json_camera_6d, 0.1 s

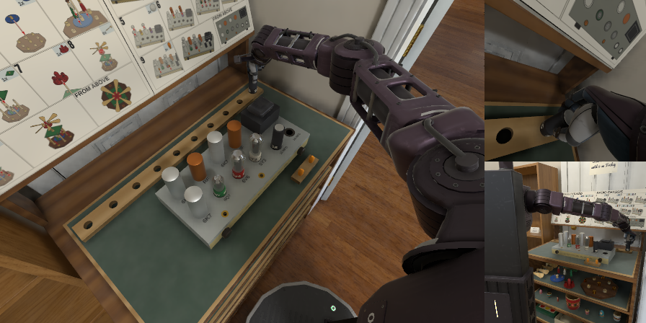R 37 -286 840, 1 57 82, -17 -81 56, 22, tips 12 21 104, 21 55 105, 6 56 105, -8 34 52, -17 33 47. Base. Camera 614, -1 -56 -83
{"arm": {"position": [0.037, -0.286, 0.840], "rotation": [-0.986, 0.143, -0.087, -0.167, -0.808, 0.564], "gripper": 0.022, "thumb": [0.012, 0.021, 0.104], "index": [0.021, 0.055, 0.105], "middle": [0.006, 0.056, 0.105], "ring": [-0.008, 0.034, 0.052], "little": [-0.017, 0.033, 0.047]}, "base": [0.000, 0.000, 0.000]}

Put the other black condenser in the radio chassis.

{"arm": {"position": [0.037, -0.287, 0.840], "rotation": [-0.986, 0.143, -0.085, -0.167, -0.809, 0.563], "gripper": 0.007, "thumb": [0.016, 0.051, 0.092], "index": [0.018, 0.040, 0.099], "middle": [0.005, 0.041, 0.099], "ring": [-0.008, 0.034, 0.050], "little": [-0.017, 0.033, 0.045]}, "base": [0.000, 0.000, 0.000]}
